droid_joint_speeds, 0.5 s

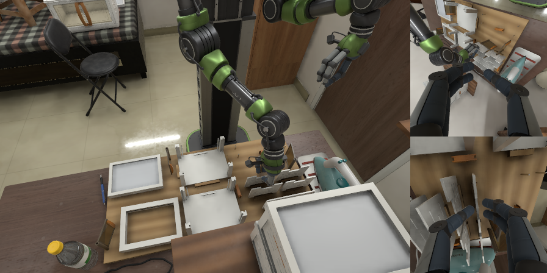R joints -30 12 65 -21 -50 -141, 507 -1 112, -12 0 -99, -99 0 12, 14, tips 0 -16 145, 12 15 147, -12 15 147. L joints 17 -21 142 0 -108 -92, 355 213 378, 33 -57 -75, -8 78 -62, 17, tips 0 18 145, 12 -16 147, -12 -16 147. Torso joints 831. Base. Camera 830 -273 842, -59 11 -80, 20 98 -1

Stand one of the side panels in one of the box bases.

[0.00, 0.03, -0.14, -0.04, 0.10, 0.05, 0.89, 0.000, 0.000, 0.000, 0.000, 0.000, 0.000, 0.000, 0.000, 0.000, 0.00, 0.00, 0.00, 0.00, 0.00, 0.00, 0.86, 0.000, 0.000, 0.000, 0.000, 0.000, 0.000, 0.000, 0.000, 0.000, 0.000, 0.000, 0.000, 0.000]
